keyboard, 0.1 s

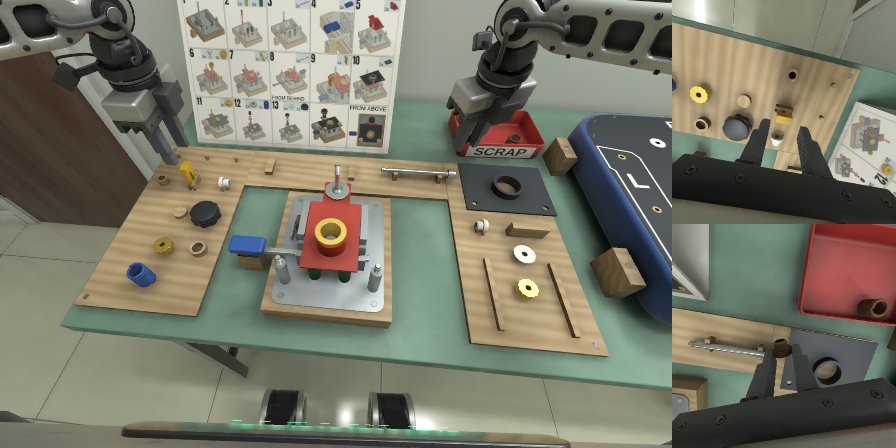R 239 355 433, 2 99 10, 95 -5 30, 22. L -276 342 397, 0 100 0, 10 0 100, 36. Base. Head 2 55. Camera 432, 0 82 57, 100 0 0

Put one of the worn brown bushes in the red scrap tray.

R> d15 f3 w18 i1 e6 j1 x22
